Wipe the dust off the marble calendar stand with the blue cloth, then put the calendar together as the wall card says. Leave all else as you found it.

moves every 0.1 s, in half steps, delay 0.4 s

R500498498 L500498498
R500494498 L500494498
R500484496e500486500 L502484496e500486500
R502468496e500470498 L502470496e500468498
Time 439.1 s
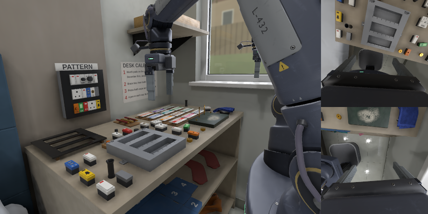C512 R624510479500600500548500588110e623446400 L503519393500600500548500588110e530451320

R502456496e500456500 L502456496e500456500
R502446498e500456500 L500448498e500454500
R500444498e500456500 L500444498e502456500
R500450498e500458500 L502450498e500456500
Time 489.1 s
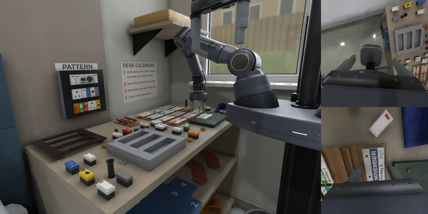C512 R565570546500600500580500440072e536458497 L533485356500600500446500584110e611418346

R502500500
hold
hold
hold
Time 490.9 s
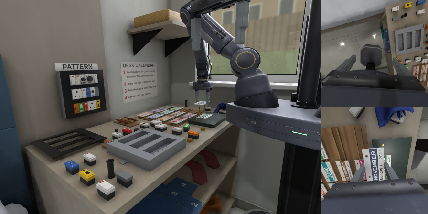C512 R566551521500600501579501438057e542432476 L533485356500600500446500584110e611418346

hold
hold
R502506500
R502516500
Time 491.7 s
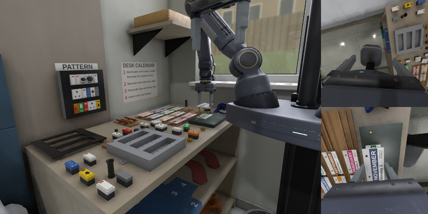C512 R567552508500600500579500438057e546427471 L533485356500600500446500584110e611418346

R504548500
R504540500
R502522498
hold
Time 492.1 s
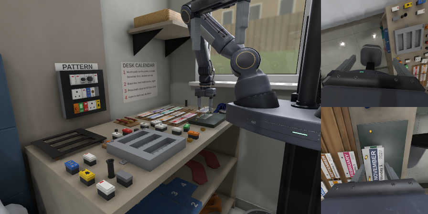C512 R567560508500600500579500438057e543433477 L533485356500600500446500584110e611418346

hold
hold
R502498500500500500515
hold
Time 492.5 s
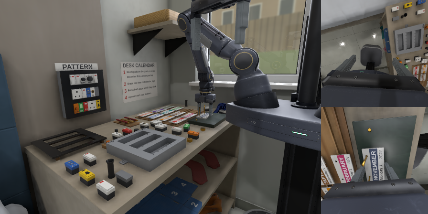C512 R567567508500600500579500438057e539440483 L533485356500600500446500584110e611418346

hold
hold
hold
hold
R502494500
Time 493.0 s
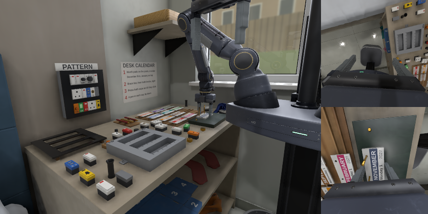C512 R567567508500600500579500438057e539440483 L533485356500600500446500584110e611418346

R502474500
R498450502
R478426507
R457418515
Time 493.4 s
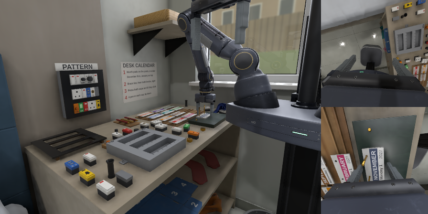C512 R567567508500600500579500438072e539440483 L533485356500600500446500584110e611418346

R429436522e494474432
R408466529500502500500e463508450
R394486536
R392496536
